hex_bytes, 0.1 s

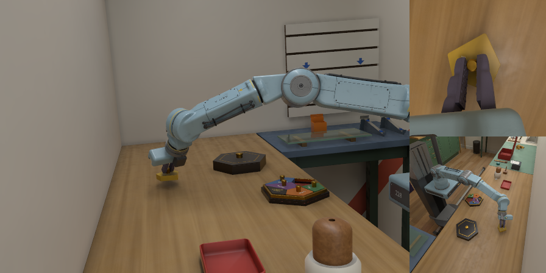R -134 351 1277, -32 77 55, 86 0 51, 12. Camera 404, -1 20 98, 100 7 0

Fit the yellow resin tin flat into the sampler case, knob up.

7FD83E78087480076BFEB
